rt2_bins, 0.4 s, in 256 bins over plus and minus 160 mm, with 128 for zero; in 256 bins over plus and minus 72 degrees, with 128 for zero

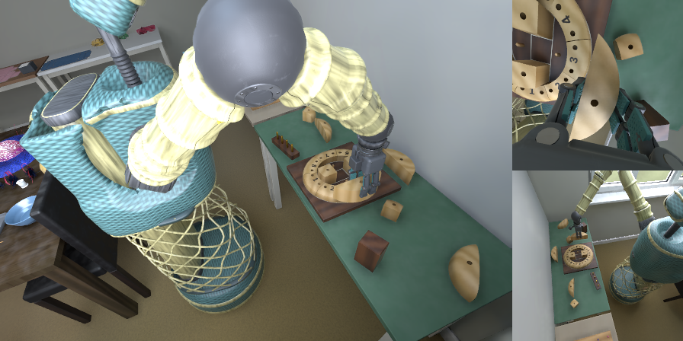R 663 -288 161, 1 -1 -100, 14 -99 1, 50. Base. Camera 334 -764 803, 1 71 -71, 97 -17 -15

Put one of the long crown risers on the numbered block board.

0 141 197 118 128 128 131 160 128 128 128
